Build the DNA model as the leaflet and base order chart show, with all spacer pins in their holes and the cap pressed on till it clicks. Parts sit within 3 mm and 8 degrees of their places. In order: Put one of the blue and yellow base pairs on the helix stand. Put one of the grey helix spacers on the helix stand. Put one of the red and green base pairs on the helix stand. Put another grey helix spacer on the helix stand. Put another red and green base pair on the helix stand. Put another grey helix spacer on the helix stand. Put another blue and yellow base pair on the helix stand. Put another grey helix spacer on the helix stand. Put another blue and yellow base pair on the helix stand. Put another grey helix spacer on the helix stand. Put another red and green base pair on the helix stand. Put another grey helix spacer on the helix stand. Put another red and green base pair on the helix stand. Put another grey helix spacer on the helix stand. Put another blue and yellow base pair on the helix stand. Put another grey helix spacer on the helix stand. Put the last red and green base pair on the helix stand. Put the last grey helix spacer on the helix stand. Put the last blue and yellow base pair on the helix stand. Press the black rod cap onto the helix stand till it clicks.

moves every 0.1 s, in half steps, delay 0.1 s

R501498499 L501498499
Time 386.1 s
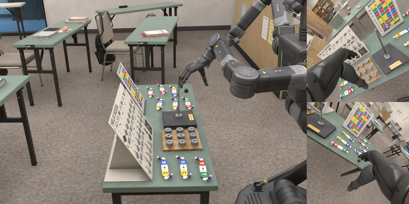C524 R590652719500600500400500503096t515488623i521606624m504606625r487607622l472604602e663544714 L542638610500600500600500497096t515512623i521394624m504394625r487393622l472396602e580608533

hold
Ri501500500r500489501l500498501
Ri502500500m501500500r500458494l502476507
Rm502500500r502436467l506446496
Rm502500500r503447447l507438468
Ri501500500r502475452l504461454
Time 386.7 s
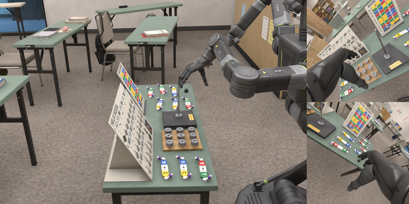C524 R590652719500600500400500503096t515488623i523605624m505606625r488565615l474579609e663544714 L542638610500600500600500497096t515512623i521394624m504394625r487393622l472396602e580608533

Rl501487464
Rl501500483
Rr500500498l501500495
Rl501500496
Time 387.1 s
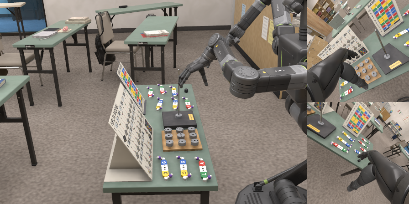C524 R590652719500600500400500503096t515488623i524605624m506606625r490540567l478539562e663544714 L542638610500600500600500497096t515512623i521394624m504394625r487393622l472396602e580608533

Rl500500498 Li501500500r500511501l500502501
Li502500500m501500500r500542494l502524507
Lm502500500r502564467l506554496
Li502500500r503553447l507562468
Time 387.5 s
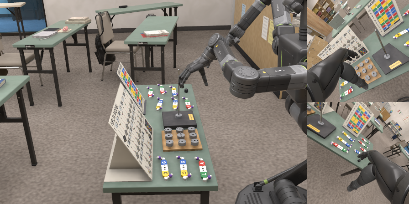C524 R590652719500600500400500503096t515488623i524605624m506606625r490540567l478539560e663544714 L542638610500600500600500497096t515512623i522395624m504394625r487420621l473409608e580608533

Lr502525453l504540454
Lr501504475l502513464
hold
Lr500500498
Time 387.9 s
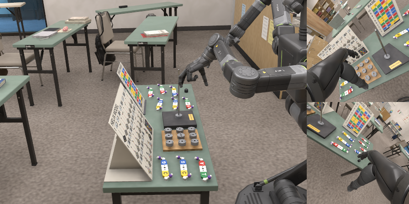C524 R590652719500600500400500503096t515488623i524605624m506606625r490540567l478539560e663544714 L542638610500600500600500497096t515512623i524395624m506394625r490460568l478461564e580608533

L503498497r500500498l501500498
L504498496 B501499500
L507498493l500500498 B502498500
L509498492l500500498 B504497500
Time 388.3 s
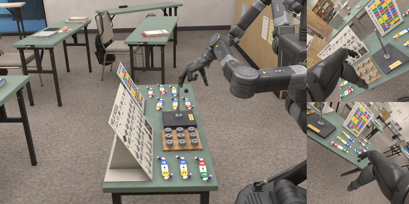C524 R590652719500600500400500503096t515488623i524605624m506606625r490540567l478539560e663544714 L543638610500600500600500497096t515512623i524395624m506394625r490460566l479461562e579608533

L510500490 B505496501
L510500487 B506495501
L514500486l500500499 B507494501
L516498485 B508493501
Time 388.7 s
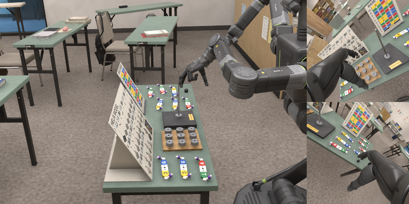C524 R587652721500600500400500503096t515488623i524605624m506606625r490540567l478539560e660544716 L542639610500600500600500497096t515512623i524395624m506394625r490460566l479461560e578609532

L518498485 B508492501
L520498483 B509492501
L521498482500502500500 B510491501
L523498478 B511490501
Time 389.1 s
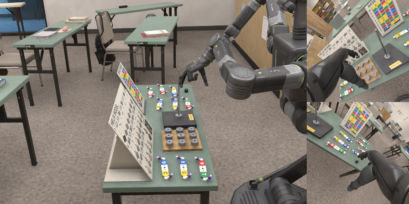C524 R584652724500600500400500503096t515488623i524605624m506606625r490540567l478539560e657544719 L543639610500600500600500498096t515512623i524395624m506394625r490460566l478461560e576609532

L523498478 B511490501
L524498479 B512490501
L526498478 B512490501
L526498478 B512490502
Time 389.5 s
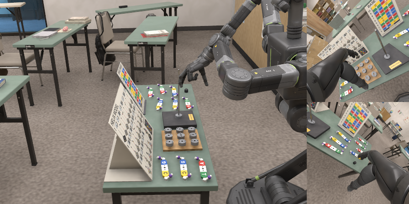C524 R578652728500600500400500502096t515488623i524605624m506606625r490540567l478539560e652544723 L542638610500600500600500497096t515512623i524395624m506394625r490460566l478461560e573610532

L526498478 B512489502
L526498478 B512489501
L526500478 B512489501
L526500478500502500500 B512490501
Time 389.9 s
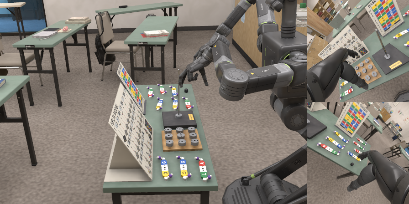C524 R572652733500600500400500502096t515488623i524605624m506606625r490540567l478539560e645544729 L542638610500600500600500497096t515512623i524395624m506394625r490460566l478461560e569610532

L524498479 B512490501
L523498478 B511490501
L521498479e510494482 B511491502
L521498482 B510491502
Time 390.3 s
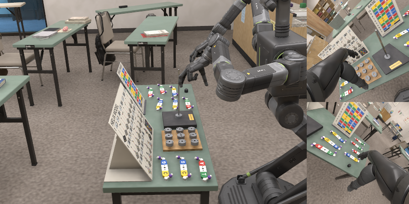C524 R567652737500600500400500501096t515488623i524605624m506606625r490540567l478539560e641544733 L542638610500600500600500497096t515512623i524395624m506394625r490460566l478461560e567611532

L520498483 B509492501
L517500486 B508493500
L516498485 B507494500
L514498486 B506494501
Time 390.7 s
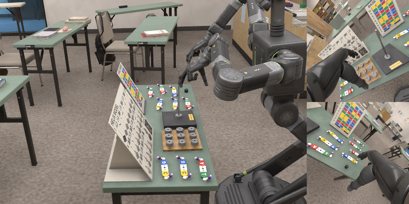C524 R562652741500600500400500501096t515488623i524605624m506606625r490540567l478539560e636544737 L542638610500600500600500497096t515512623i524395624m506394625r490460566l478461560e565610532

L513498487 B506495501
L510500490 B505496501
L507500493
B502498500
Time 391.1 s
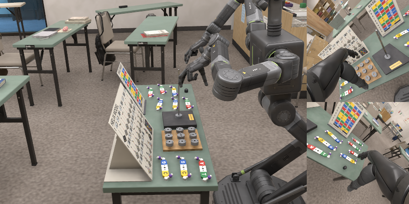C524 R560652742500600500400500501096t515488623i524605624m506606625r490540567l478539560e633544739 L542639610500600500600500498096t515512623i524395624m506394625r490460566l478461560e564610532

hold
hold
hold
hold
